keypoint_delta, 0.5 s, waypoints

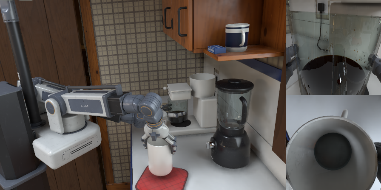R 33 541 855, 12 93 36, 95 0 -30, 92, tips 0 -58 145, 12 50 147, -12 52 147. L 152 571 1289, 85 5 53, 53 -1 -85, 107, tips 0 64 146, 12 -60 147, -12 -60 147. Camera 686, -2 34 94, 100 7 0

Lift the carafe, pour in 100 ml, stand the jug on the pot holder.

R498517474519499500489500500t500533498i500474498m500473498 L513504488493500513507499488t500470501i500525501m500526501
